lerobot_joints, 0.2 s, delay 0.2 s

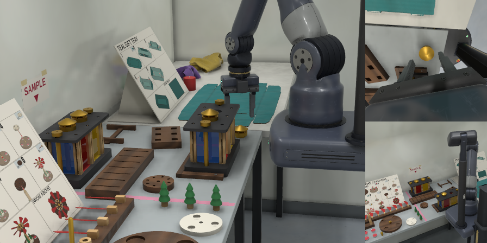R joints 38 33 121 1 27 31, 292 -179 74, 0 2 -100, -94 -34 0, 63. Torso joints 536. Base. Camera 36 1616 620, 23 -93 -30, -97 -23 -3
{"j1.pos": 38.1, "j2.pos": 33.2, "j3.pos": 120.7, "j4.pos": 1.2, "j5.pos": 26.8, "j6.pos": 31.0, "grip.pos": 58, "t1.pos": 535.9, "forward.pos": 0.0, "left.pos": 0.0, "turn_left.pos": 0.0}

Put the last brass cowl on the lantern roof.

{"j1.pos": 37.8, "j2.pos": 36.0, "j3.pos": 120.8, "j4.pos": 0.7, "j5.pos": 23.8, "j6.pos": 31.5, "grip.pos": 58, "t1.pos": 535.9, "forward.pos": 0.0, "left.pos": 0.2, "turn_left.pos": 0.0}
